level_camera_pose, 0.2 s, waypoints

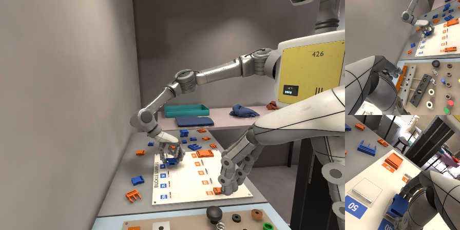R -21 386 738, 0 100 0, 100 0 7, 42, tips 14 20 134, 25 79 135, 7 78 135, -11 46 60. L 134 159 194, 0 100 0, 74 0 -67, 104, tips 9 10 133, 25 -112 135, 6 -113 135, -11 -113 131. Base. Camera 1224, -1 23 97, 100 4 0
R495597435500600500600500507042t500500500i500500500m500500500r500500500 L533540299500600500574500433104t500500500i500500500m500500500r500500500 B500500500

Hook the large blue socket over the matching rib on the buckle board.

R495597435498600500600502507027t501511498i499494499m500494498r500499500
